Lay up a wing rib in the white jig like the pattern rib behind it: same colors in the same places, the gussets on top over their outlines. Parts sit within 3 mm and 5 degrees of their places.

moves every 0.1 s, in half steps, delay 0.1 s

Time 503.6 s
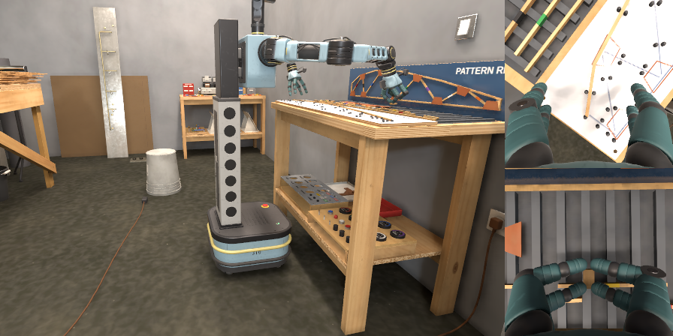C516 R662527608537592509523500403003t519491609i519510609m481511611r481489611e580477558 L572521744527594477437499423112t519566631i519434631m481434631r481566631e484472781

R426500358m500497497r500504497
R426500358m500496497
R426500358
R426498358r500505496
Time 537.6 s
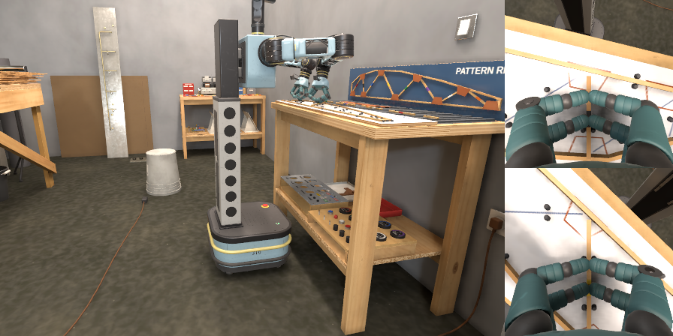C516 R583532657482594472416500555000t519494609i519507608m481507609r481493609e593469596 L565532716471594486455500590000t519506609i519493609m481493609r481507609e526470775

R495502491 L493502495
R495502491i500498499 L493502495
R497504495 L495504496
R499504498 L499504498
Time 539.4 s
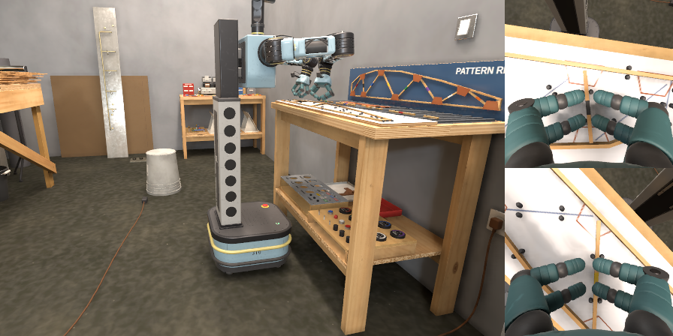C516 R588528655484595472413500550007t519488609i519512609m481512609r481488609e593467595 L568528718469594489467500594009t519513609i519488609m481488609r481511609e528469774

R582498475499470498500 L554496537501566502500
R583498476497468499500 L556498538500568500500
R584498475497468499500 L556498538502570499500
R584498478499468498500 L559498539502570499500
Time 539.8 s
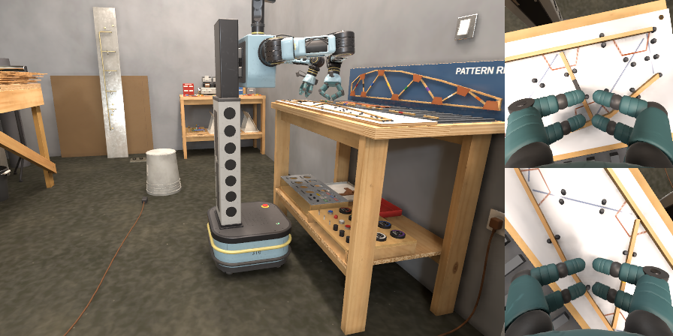C516 R601527651488594469406500535007t519488609i519512609m481512609r481488609e593466594 L577527724466594500502500600008t519512609i519488609m481488609r481511609e535468770

R585500477499468498500 L561498538502570499500
R585500477499468498500 L561500538502568499500
R585498477499468498500 L563500537502570499500
R584498478499468498500 L564500539502570499500
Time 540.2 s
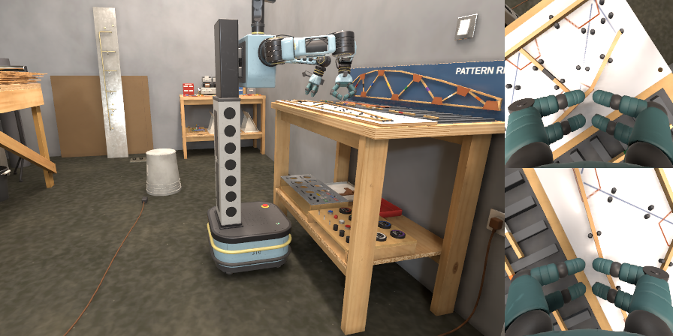C516 R615527648493594467402499517007t519488609i519512609m481512609r481488609e593466595 L587527731469594513541501591008t519512609i519488609m481488609r481511609e541467766

R584498478499468498500 L565498538502570499500
R584500478499468498500 L564500536501570497500
R584502480501468497500 L566502535501570497500
R584504480500468496500 L565504533501568497500
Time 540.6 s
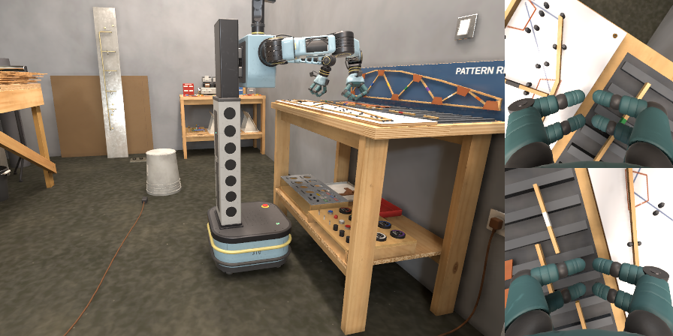C516 R630527644499594466400498499007t519488609i519512609m481512609r481488609e593466597 L598527738476594524573501568008t519512609i519488609m481488609r481511609e545467762

R578506481498470496500 L562506531502564499500
R568508484498474496500 L557508526504556498500
R552508486499480498500 L543506520503544496500
R534506491501486497500 L530504514501530497500
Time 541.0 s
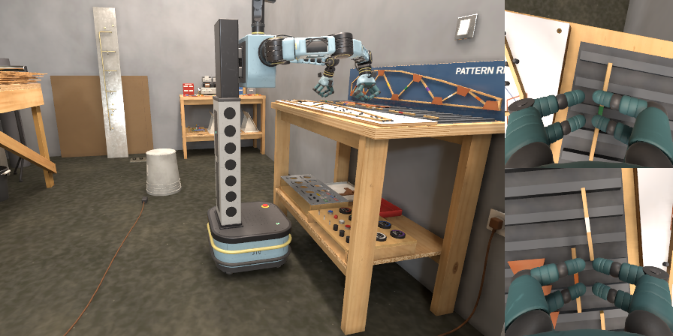C516 R643528641505594466401499483007t519488609i519512609m481512609r481488609e593467600 L609528743486594531593502537008t519512609i519488609m481488609r481511609e548467759

R518502495 L514502506501518497500
hold
L500500500
hold
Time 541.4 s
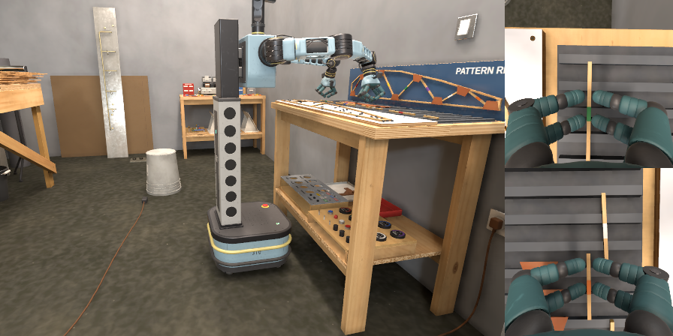C516 R648529640507594466403499477007t519488609i519512609m481512609r481488609e593468602 L613529745491594533597501524008t519512609i519488609m481488609r481511609e549467758

hold
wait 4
R497508499 L497506499
R497516499 L499516498e503498494
R497520499 L498520496e503506496
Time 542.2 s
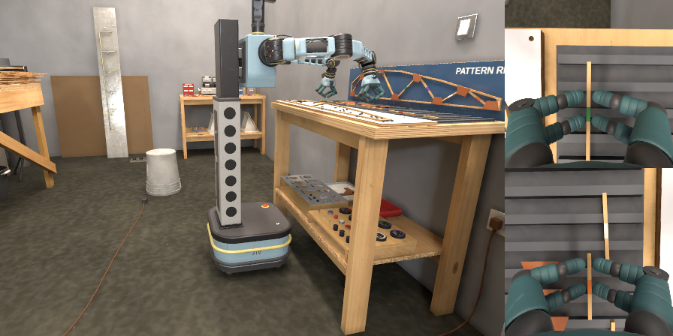C516 R648529640508594467403500477007t519488609i519512609m481512609r481488609e593468602 L613529745492594534597500524008t519512609i519488609m481488609r481511609e548467758

R497518499 L498518496e504508495
R496514500 L496514497e503504496
R495512498 L497512499e503506496
hold
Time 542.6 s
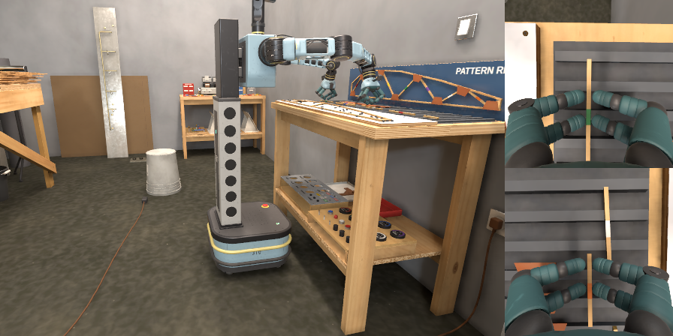C516 R648533641508594466403500477007t519488609i519512609m481512609r481488609e593470602 L613533745492594534597500524008t519512609i519488609m481488609r481511609e549468758

R497502499
hold
R497500499 L497500499
hold
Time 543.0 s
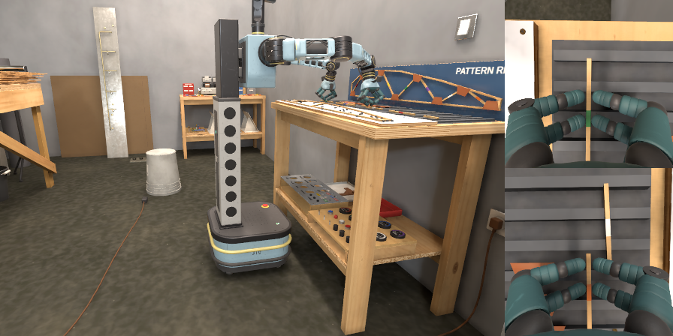C516 R648534641508594466403500477007t519488609i519512609m481512609r481488609e593470602 L613534745492594534597500524008t519512609i519488609m481488609r481511609e549468758

hold
Rt500505500i500495500m500495500r500505500 Lt500495500i500505500m500505500r500495500
R499500498 L497500499
R499502498i500495500m500495500r500505500 L499502498t500495500i500505500m500505500r500495500
Rt500504500i500495500m500495500r500505500 Lt500496500i500505500m500505500r500495500
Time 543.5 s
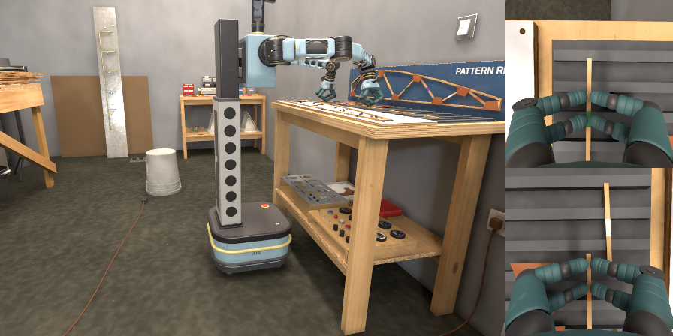C516 R648534641508594467403500477000t519493609i519508609m481508609r481492609e593470602 L613534745492594534597500524000t519508609i519491609m481492609r481508609e549468758

Rt500501499i500498498m500498498r500502498 Lt500499499i500502498m500502498r500498498
Rt500503498i500496497m500496497r500504497 L497500499t500499498i500503497m500504497r500496497
R497498499t500502499i500497498m500497498r500503498 L497500499t500498499i500503498m500504498r500497498
R497496499 L497496499
R497490499 L497490499
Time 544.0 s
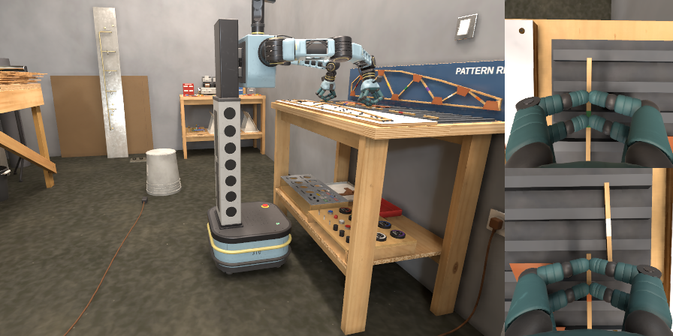C516 R648534641508594467403500477000t519494608i519506609m481507609r481493609e593470602 L613534745492594533597500524000t519506608i519493608m481493609r481507609e549469758

R496482497 L499482498500502500500m500503498
R494472489 L497472490499506498500
R490466476500502500500 L496466480499514498500
R481468451500506500500 L493468456500526500500
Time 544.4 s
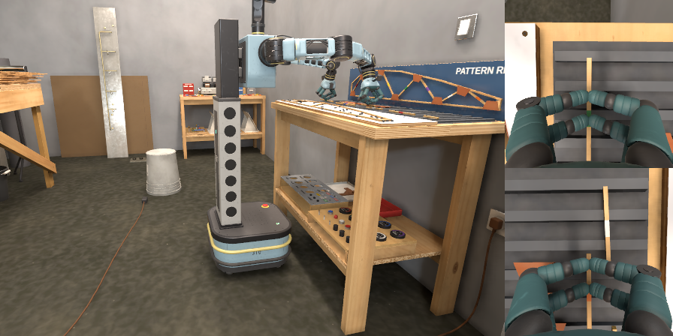C516 R648532640508594466403500477000t519494609i519507609m481507609r481493609e593469601 L613532744492594533597500523000t519506609i519493609m481494610r481507610e549468758

R473476428500508500500t500501499i500498498 L492476434500540500500
R467486404500512500500 L491486412500552500500t500499499i500502498
R463494388500514500500 L490492396500562500500
R458498379501514502500 L488496388500568500500
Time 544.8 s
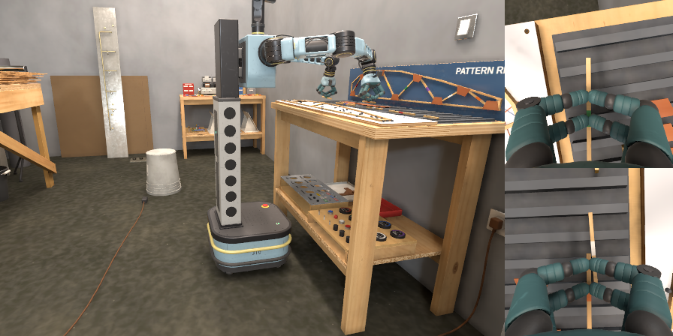C516 R645527630507594466402501480000t519494609i519507609m481507609r481493609e592466589 L613528735499594534600500503000t519506609i519493609m481494609r481507610e549465758

R456500379501514502500e465490392 L486498385500570500500
R455498377499514503500 L486500385500570500500
R456500379499516503500t500500499 L486500385498568501500t500500499
R456500379498516501500 L485500383498568501500
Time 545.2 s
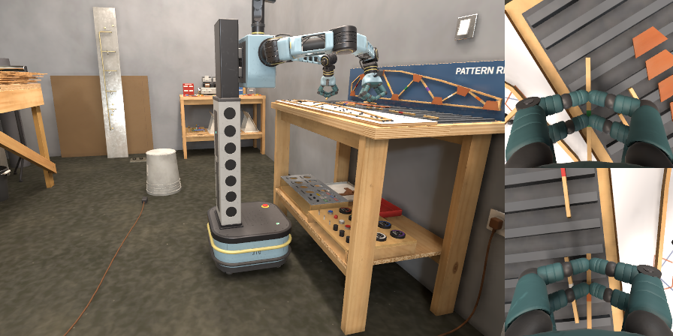C516 R638527611505594466401501488000t519494609i519507609m481507609r481493609e587465570 L611527716513594532593500464000t519506609i519493609m481494609r481507610e552464754

R456500379498516501500 L484498381498570501500
R456498379498516501500 L483498380500570500500
R456498379499516503500 L483498380498570501500e525492453
R456500379499514503500 L481500379498570501500
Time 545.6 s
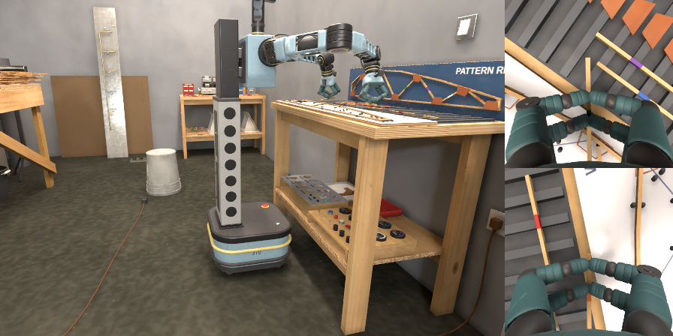C516 R631527591502594466400501497000t519493608i519507609m481507609r481493609e577466554 L609527696524594525572500431000t519506608i519493609m481494609r481507610e556464747

R456500379498514501500 L481500379497570499500
R456500379498514501500 L480500377497570499500
R456498379498516501500 L479498380497570499500
R455498381498516501500 L478498378498570501500
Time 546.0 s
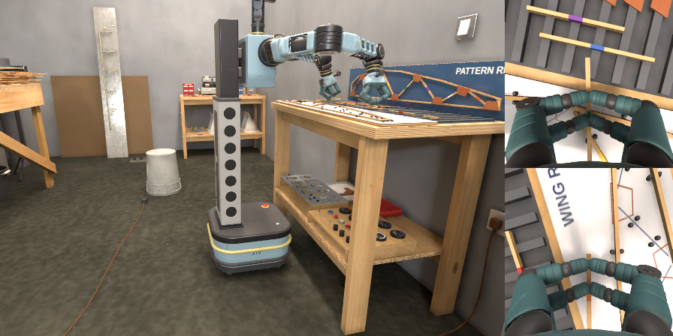C516 R624527570499594466400501505000t519493608i519507609m481507609r481493609e564468542 L607527675531594514539501408000t519507608i519493609m481494609r481507610e560463738

R455498381498516501500 L478498378497570499500
R457498380498514501500 L475500377499570498500
R457500380498514501500 L475500377499570498500r500497498
R457500380498514501500t500501499 L473500378497570499500t500499500
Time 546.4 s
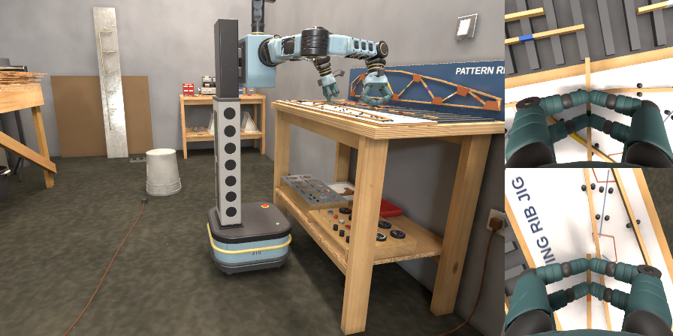C516 R617527550496594467401500513000t519493608i519507609m481507609r481493609e550472535 L603527654534594500499501400000t519507608i519493609m481494609r481507610e564464727

R456502383498514501500 L473500378497568499500
R459502393497514499500 L474502387497564499500
R463502404497512499500t500501500 L477502401497556499500
R472502426497510499500e471514497 L481502426497544499500
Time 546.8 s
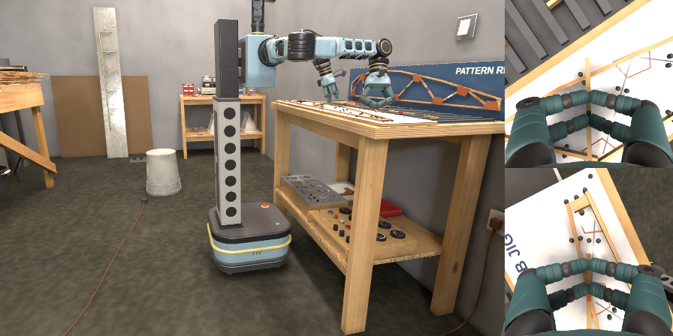C516 R610528530493594467402500521000t519493608i519506609m481507609r481493609e539475531 L599528634531594487461501408000t519506609i519493609m481494609r481507609e565466715

R481500451 L485502451497530499500
R489500474 L491502475
hold
L497498499500502500500
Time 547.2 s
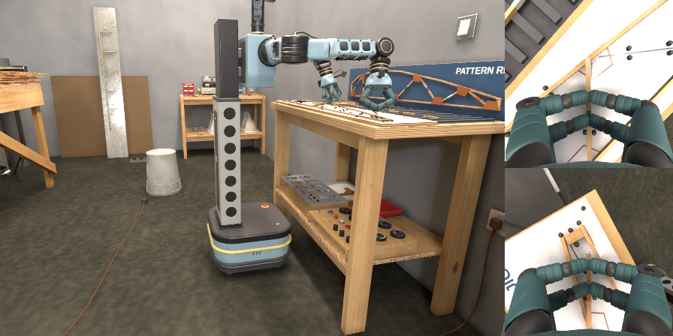C516 R606528520491594467403500526000t519493609i519507609m481507609r481493609e535477530 L597528623528594481443500418000t519506609i519493609m481494609r481507610e565468709

L498498501
hold
Lt500498499m500502498
hold
